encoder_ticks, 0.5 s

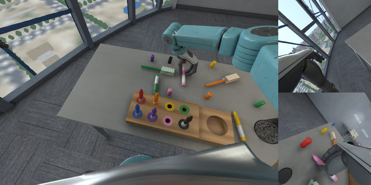R joints 86 27 -100 60 72 -105 145, 538 -321 16, -13 5 -99, -37 -93 0, 12, tips 15 33 124, 21 60 126, 4 61 125. L joints 41 57 -4 104 60 -78 6, 559 410 220, 14 -3 -99, -98 17 -14, 96, tips 15 12 123, 21 -106 124, 4 -106 125. Torso joints 238. Base. Head -10 60. Camera 163 -12 526, 50 -9 -86, -18 -98 0
3028,2358,914,2734,2868,858,3694,12,15,33,124,21,60,126,4,61,125,2516,2694,1997,3228,2733,1158,2114,96,15,12,123,21,-106,124,4,-106,125,238,0,0,2048,1930,2726

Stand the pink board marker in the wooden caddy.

3088,2460,928,2909,2884,878,3677,0,16,44,121,20,53,123,5,57,124,2516,2694,1997,3228,2733,1158,2115,96,15,12,123,21,-106,124,4,-106,125,238,0,0,2048,1931,2726
